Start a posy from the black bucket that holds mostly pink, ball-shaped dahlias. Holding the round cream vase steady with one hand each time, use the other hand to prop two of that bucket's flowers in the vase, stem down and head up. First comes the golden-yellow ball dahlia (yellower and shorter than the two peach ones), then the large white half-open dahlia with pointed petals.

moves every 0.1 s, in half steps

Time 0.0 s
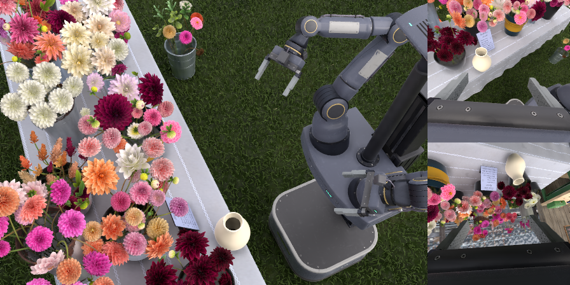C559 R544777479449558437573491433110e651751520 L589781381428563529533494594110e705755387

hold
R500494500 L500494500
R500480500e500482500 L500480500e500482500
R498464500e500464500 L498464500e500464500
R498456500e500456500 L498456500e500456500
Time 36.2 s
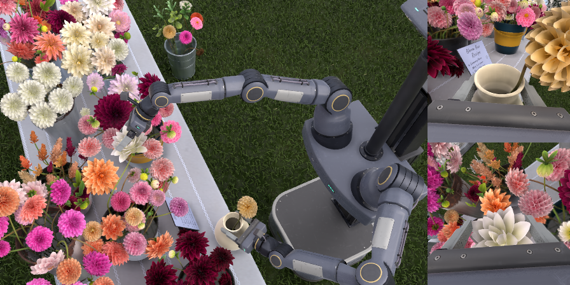C559 R413804441434567466494540591097e528774478 L508857388426525562564500577073e611800323

R512458513500502500500
R516446516498504500500
R518444516498506500500
R520440514498508502500
R522436513498510502500
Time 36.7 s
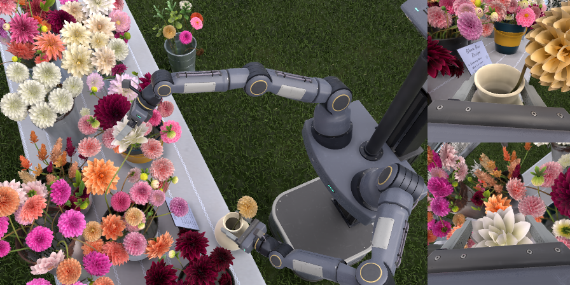C559 R416790444433567468497541591097e531765480 L508857388426525562564500577073e611800323

R524430515498508502500
R525428519498508502500
R525426521497506504500
R527424523497506504500
R529424527497506504500
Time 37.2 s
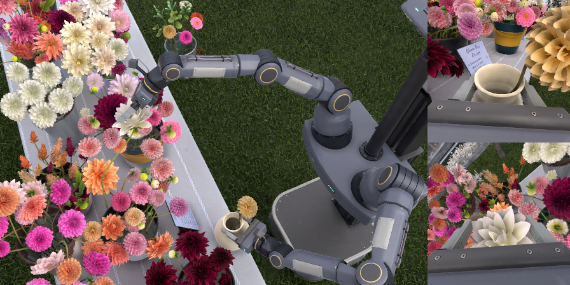C559 R422770449428564471503543590097e538753482 L508857388426525562564500577073e611800323

R534422528497504506500
R544426527497496506500
R553434520499486504500
R558452511500476502500
R559470503502470500500
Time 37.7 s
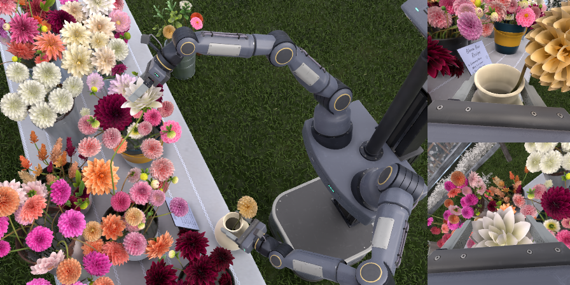C559 R434752454428560464493545589097e549740491 L508857388426525562564500577073e611800323

R558484499504470500500
R558486495504470501500
R559488491504468501500
R561492487504468500500
R560496483504468500500
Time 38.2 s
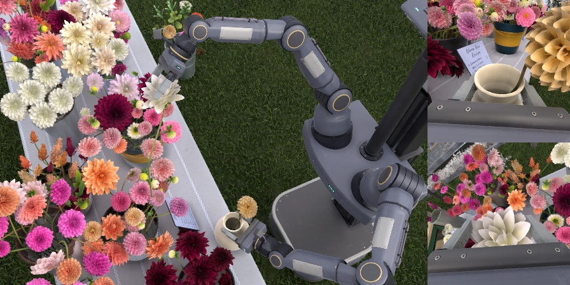C559 R449749452441561447467541585097e557734500 L508857388426525562564500577073e611800323

R560500481504468500500
R561504474504468500500
R561506472504470500500
R561508468504470500500
R564510466504468501500
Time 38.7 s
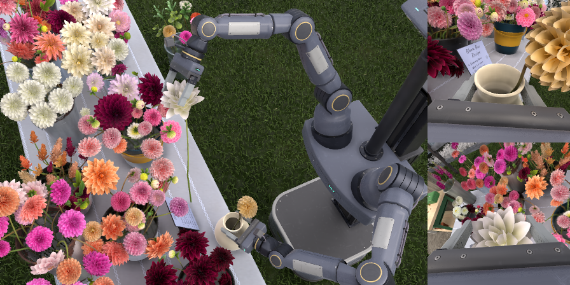C559 R463750446457563436446538575097e563732505 L508857388426525562564500577073e611800323

R568512461504468501500
R564516462504470500500
R556532465502474500500
R545548474502480500500
R531560486
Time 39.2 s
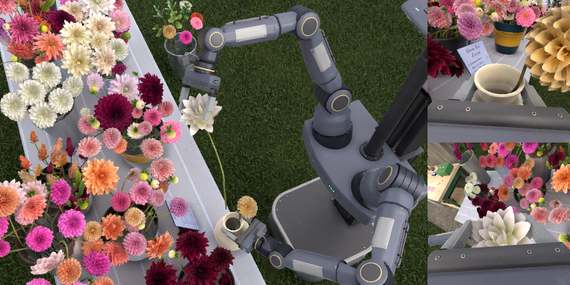C559 R480759435476566428426535557097e566730507 L508857388426525562564500577073e611800323

R516562496500496500500
R510558501
R508544501
R506526501
hold
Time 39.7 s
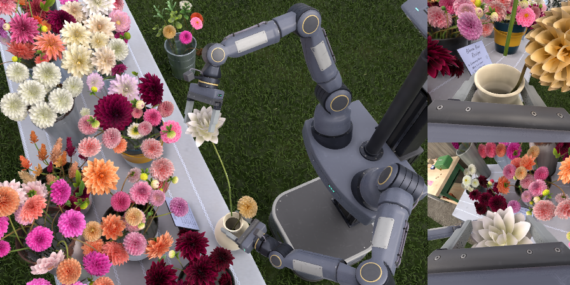C559 R483772434477566428425535556097e568730509 L508857388426525562564500577073e611800323

hold
hold
hold
R502498500
R500498500
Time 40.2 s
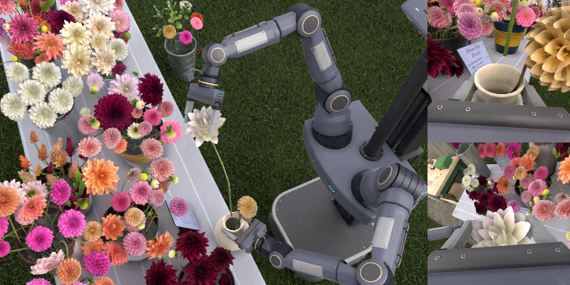C559 R483772434477566428425535556097e567730509 L508857388426525562564500577073e611800323

R500498500
hold
hold
R506518499
R512542497
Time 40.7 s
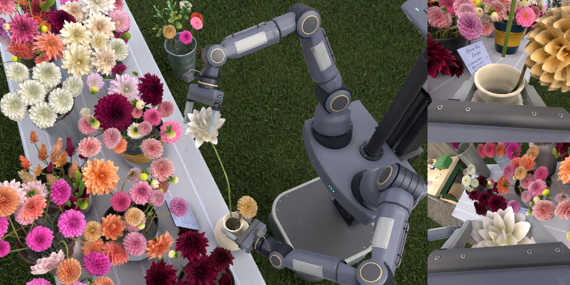C559 R483774433477566428425535556097e567730509 L508857388426525562564500577073e611800323

R511558493498502500500
R511568491
R511576489
R508582487
R508584487
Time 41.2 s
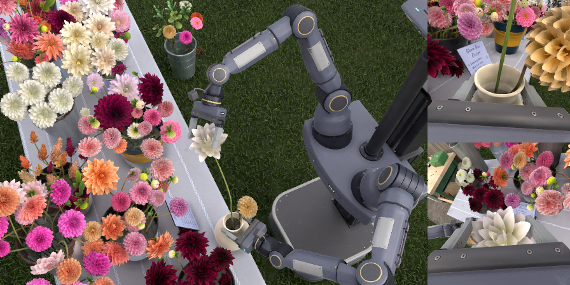C559 R485794430477565428426536556097e564732510 L508857388426525562564500577073e611800323

R510586487
R510586487
R508582487
R507568489
R505554495498500498500
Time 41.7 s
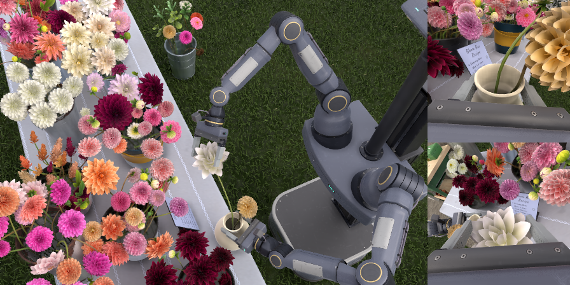C559 R487817426477565428426536556097e555739510 L508857388426525562564500577073e611800323

R504540500496500499500
R502534504494500497500
R501530506494500497500
R499526508492500497500
R497520510492500497500
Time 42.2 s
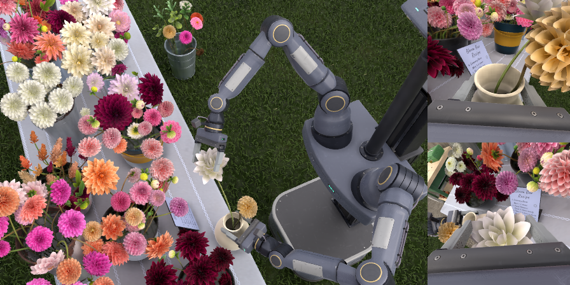C559 R487826427479561424426541554097e548746514 L508857388426525562564500577073e611800323

R497516512494500497500
R499508508496500499500
R500504504498500500512
hold
hold
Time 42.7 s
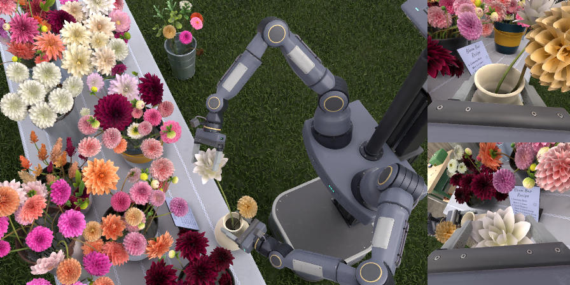C559 R486829428479559422427544552097e546749517 L508857388426525562564500577073e611800323

hold
hold
hold
hold
hold
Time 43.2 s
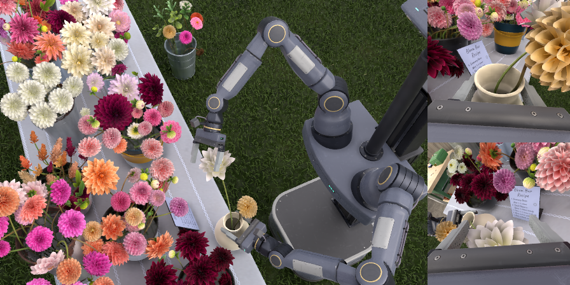C559 R486829428479559422427544552109e546749516 L508857388426525562564500577073e611800323

R501482510
R500466520
R502458530
R503454538
R506448546
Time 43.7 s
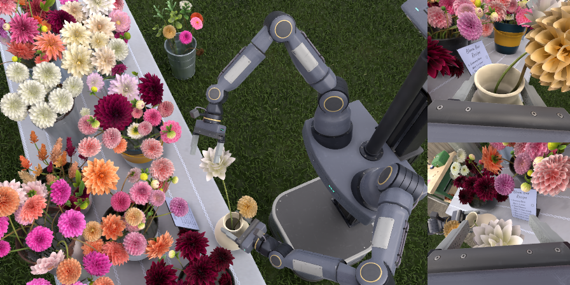C559 R486821434479559422427544553109e552744518 L508857388426524562564500577073e611800323

R507444554
R512444563
R515440571
R513452559
R509466541
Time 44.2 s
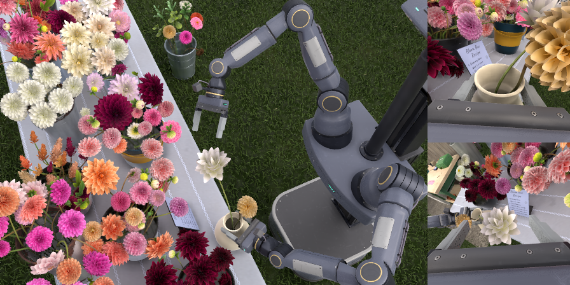C559 R488806451479559422427544553109e566735522 L508857388426525562564500577073e611800323

R505482522
R503492508
hold
hold
L502498500500500500537
